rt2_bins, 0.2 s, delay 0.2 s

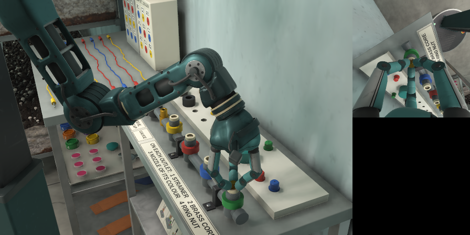R 76 -448 962, 0 0 -100, 31 95 0, 9, tips 0 -12 151, 12 7 151, -11 6 151. Base. Camera -560 -566 1468, 82 30 -48, 32 -95 -5

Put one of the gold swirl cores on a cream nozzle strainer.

0 128 128 128 128 128 126 235 128 125 129 131 130 129 125 130 129 128 128 128
